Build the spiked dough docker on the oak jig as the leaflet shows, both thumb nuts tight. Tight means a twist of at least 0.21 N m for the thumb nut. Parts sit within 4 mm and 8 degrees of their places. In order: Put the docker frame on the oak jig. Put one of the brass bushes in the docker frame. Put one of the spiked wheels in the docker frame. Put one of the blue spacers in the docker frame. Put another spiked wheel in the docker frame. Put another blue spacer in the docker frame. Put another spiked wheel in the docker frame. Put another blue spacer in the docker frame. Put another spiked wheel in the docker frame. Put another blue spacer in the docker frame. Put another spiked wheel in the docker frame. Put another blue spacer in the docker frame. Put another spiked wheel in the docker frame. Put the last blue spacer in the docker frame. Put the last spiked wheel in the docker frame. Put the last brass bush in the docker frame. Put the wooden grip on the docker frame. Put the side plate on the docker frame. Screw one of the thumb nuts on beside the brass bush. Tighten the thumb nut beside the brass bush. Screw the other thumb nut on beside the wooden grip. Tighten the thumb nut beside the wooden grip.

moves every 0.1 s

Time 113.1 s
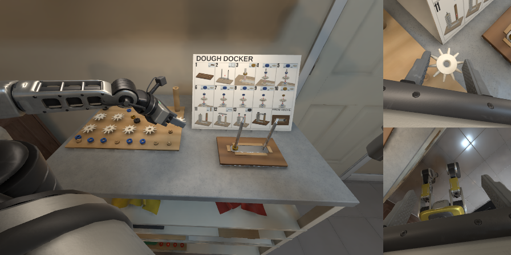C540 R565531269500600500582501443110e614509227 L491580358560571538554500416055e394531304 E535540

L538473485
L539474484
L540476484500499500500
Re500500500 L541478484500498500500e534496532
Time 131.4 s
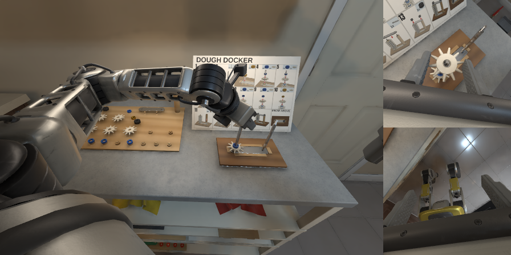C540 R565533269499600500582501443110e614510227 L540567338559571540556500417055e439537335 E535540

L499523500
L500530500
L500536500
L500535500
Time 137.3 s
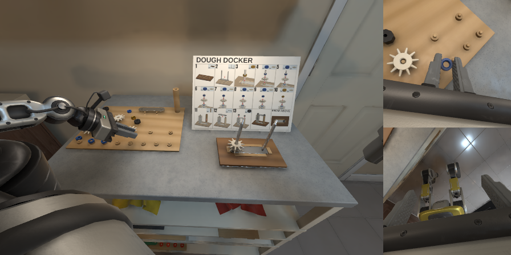C540 R565533269500600500582501443110e614510227 L450586348560571537552500415020e382524267 E535540

L546481504500509500500e503499530
L550481503500507500500e506500535
L550481503500505500500
L550481502
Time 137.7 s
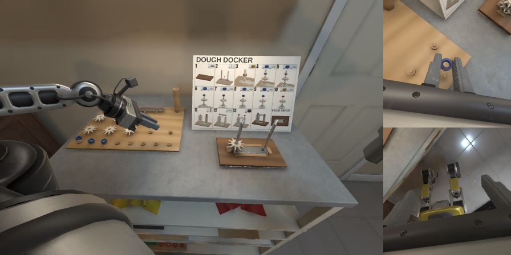C540 R565533269500600500582501443110e614510227 L472578349563571531544500410020e385524282 E535540

L550482501500501499500
L550483500500499499500
L550483499500497500500
L549482499500496500500
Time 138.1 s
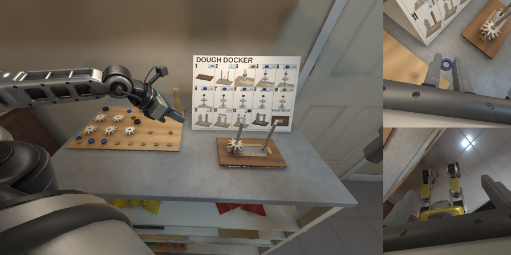C540 R565532269500600500582501443110e614510227 L495570349562571532545500411020e392528301 E535540

L549482498500495499500
L550483496500495499500
L550483494500495500500e547510544
L549484492500495500500e550505539
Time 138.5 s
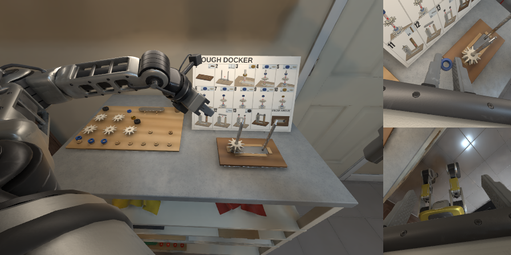C540 R565533269500600500582500443110e614510227 L517563347560571537552500415020e410534321 E535540

L549485489500496500500e553503534
L546487485500497500500e553502528
L542490482500497500500e553499521
L533497483
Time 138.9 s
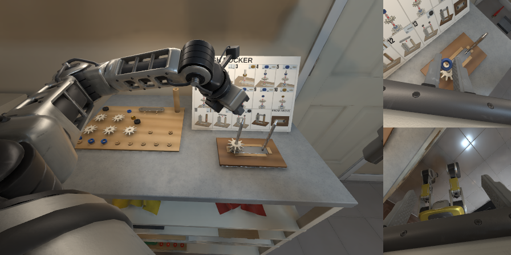C540 R565533269500600500582501443110e614511227 L536558340558571540556500417020e433535334 E535540

L521506489500499499500
L509510495
L503505498
hold
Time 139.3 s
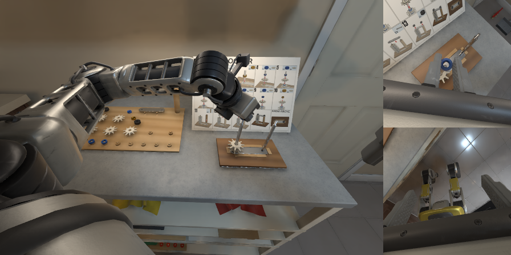C540 R565533269500600500582501443110e614510227 L540561338558571540557500418020e440537335 E535540

L500500500
hold
L499504500
L499510500
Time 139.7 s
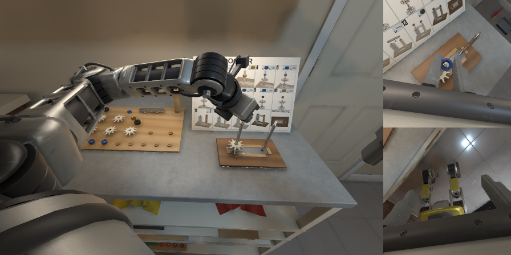C540 R565533269499600500582501443110e614510227 L540562338558571540557500418020e440537335 E535540

L499514500
L499516500
L499522500
L500530500
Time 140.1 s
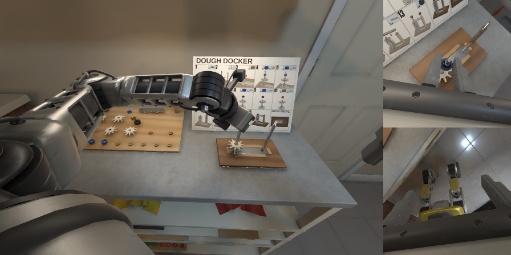C540 R565533269499600500582501443110e614510227 L540571338558571540557500417020e439541335 E535540

L500535500
L500538500e498515497
L500533500e498511498
L499523500
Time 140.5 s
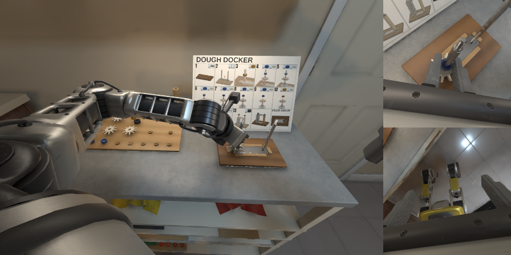C540 R565532269499600500582501443110e614510227 L540585338558571540557500418020e438546333 E535540

L499513500
hold
L500501500
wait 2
L500501500500500501540
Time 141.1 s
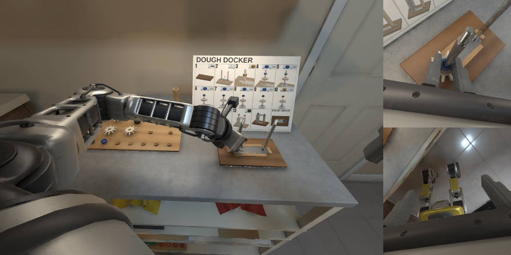C540 R565532269500600500582501443110e614510227 L540587338559571540557500418020e437548333 E535540

L500501500500500501540
L500501499500500500534
L500499500
hold
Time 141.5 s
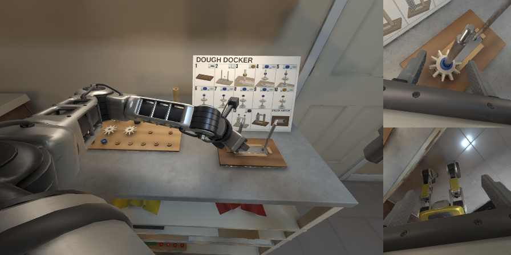C540 R565532269499600500582501443110e614510227 L540588338558571540557500418068e438548333 E535540

hold
L497495498
L491487495
L481483497500502500500
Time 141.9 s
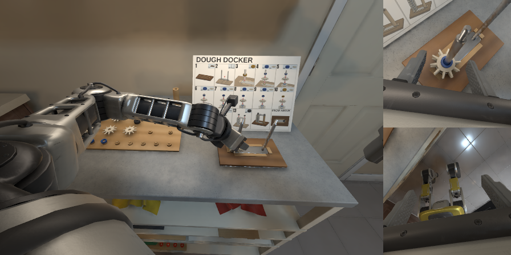C540 R565532269499600500582501443110e614510227 L538585337558571540557500418068e436547333 E535540

L468485503499504500500
L459491510499505500500
L455497515500505500500
L454500517500504500500
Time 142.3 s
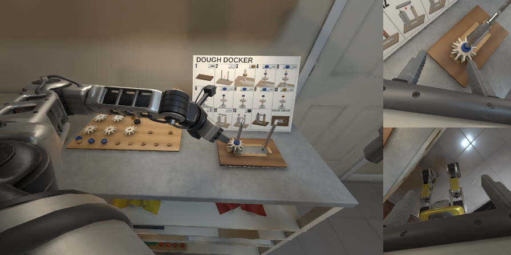C540 R565532269499600500582501443110e614510227 L521581341561571536551500414068e416540325 E535540

L453502518500503500500
L452504518500500500500
L451505517500496500500
L451506516500494500500
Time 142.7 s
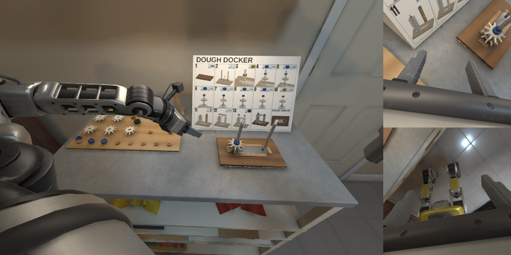C540 R565532269499600500582501443110e614510227 L500582349561571536551500414068e398532309 E535540

L451506514500495500500
L450505513500496501500e480485465
L450505513500497501500
L451504513500498500500
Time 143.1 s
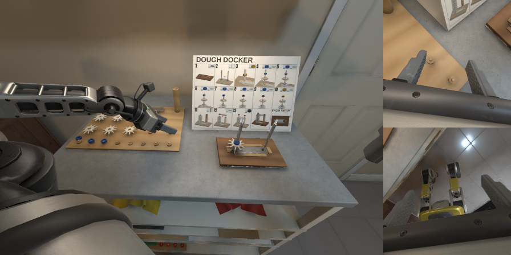C540 R565532269499600500582501443110e614510227 L477584355558571540557500418068e388524293 E535540

L450504512
L450503512e491498474
L451503512500501500500
L453504511
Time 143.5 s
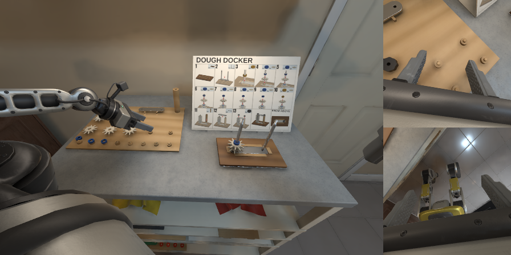C540 R565533269499600500582501443110e614510227 L455586360558571541558500418068e385523282 E535540

L455505510500502500500
L462506508
L474508505
L486507503
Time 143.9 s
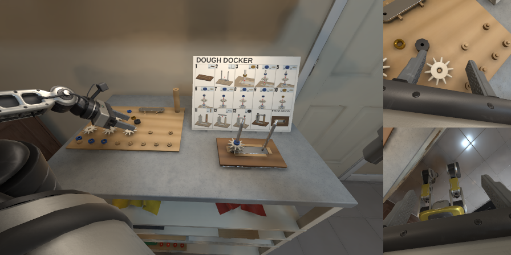C540 R565533269499600500582501443110e614510227 L438589363559570540556500417068e383527277 E535540

L494504502
hold
hold
hold
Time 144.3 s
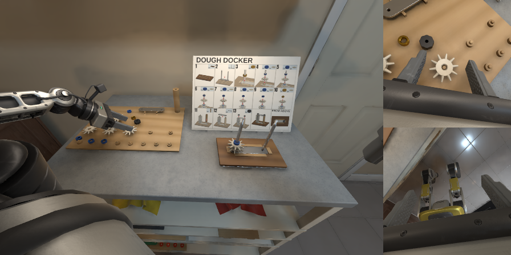C540 R565533269499600500582501443110e614510227 L437590364559571540556500417068e383527277 E535540

L501508500
L500517500
L500519500
L500515500
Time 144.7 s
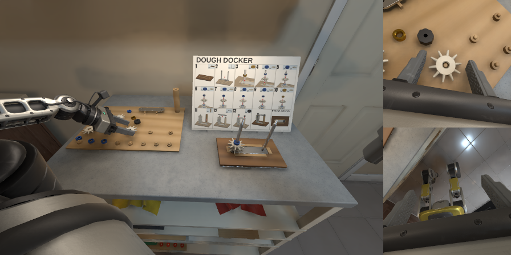C540 R565533269499600500582501443110e614510227 L437596364559571539556500417068e384528279 E535540

L500508500
L500503500
hold
hold
